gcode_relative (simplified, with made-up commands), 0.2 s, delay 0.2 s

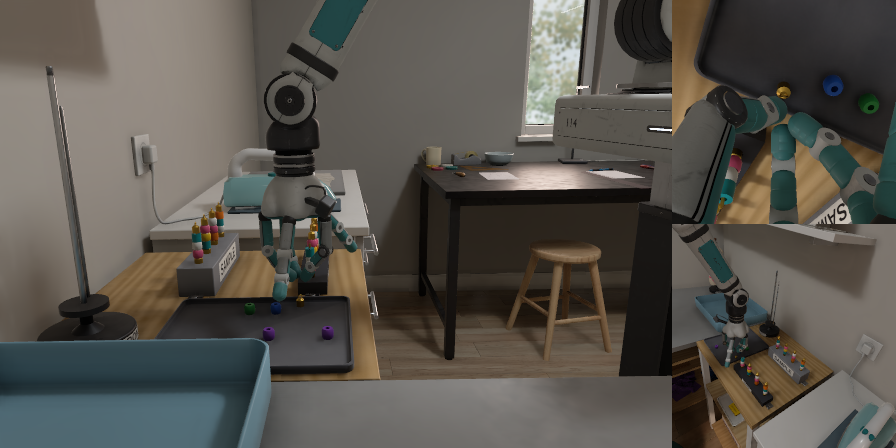R 586 -59 59, 0 0 -100, 82 -57 -1, 7, tips 0 -11 145, 110 -36 132, 7 9 145, -8 10 146, -112 -36 130. Base. Camera 632 669 313, -14 -96 -24, -99 15 -2

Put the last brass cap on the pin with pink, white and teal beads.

G91 G1 X0.0 Y0.4 Z-9.4 A0.0 B0.0 C0.0 S8.8
